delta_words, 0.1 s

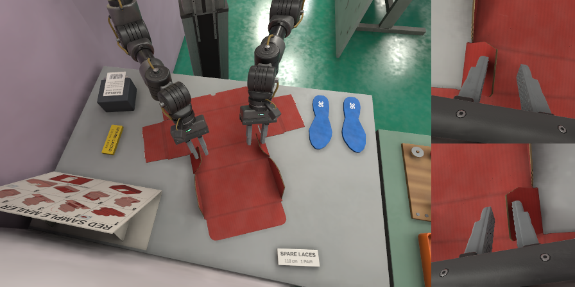R -92 721 279, 28 82 -51, -94 14 -30, 24. L 94 722 321, -4 82 -57, -98 -14 -13, 37. Base. Camera 798, -5 92 40, 100 6 0

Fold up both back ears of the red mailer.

R right 18 down 25 away 3 tipaway 1 ccw 2 tipright 2 close 1 L left 18 down 25 near 5 tipnear 1 cw 2 tipleft 2 close 14 B500500500
